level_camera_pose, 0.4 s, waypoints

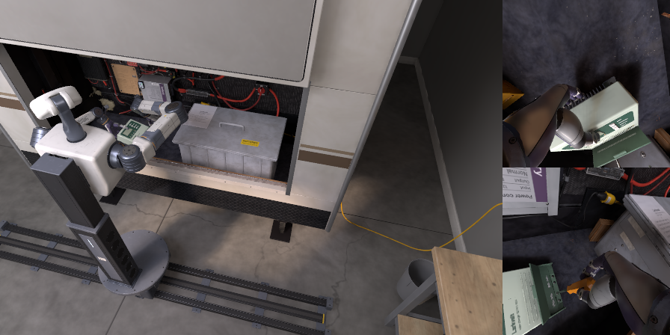R -576 1299 1514, -26 96 7, 87 20 45, 17, tips 15 30 124, 23 60 125, 7 63 124, -10 43 56, -22 42 51. L -808 1438 1602, 95 29 -12, 28 -96 -9, 66, tips 15 -7 124, 21 -88 126, 4 -88 125, -12 -88 122, -27 -96 106. Base. Camera 1536, 2 74 67, 100 -2 0
R356825628474596507587520545017t500500500i500500500m500500500r500500500l500500500 L298860651595529488528404491066t500500500i500500500m500500500r500500500l500500500 B500500500

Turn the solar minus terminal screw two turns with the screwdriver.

R356824628474596509549505587002t502526490i498489497m498486494 L298859650595529488528404491051t499460491i499525498m501514498r500505500l501501500
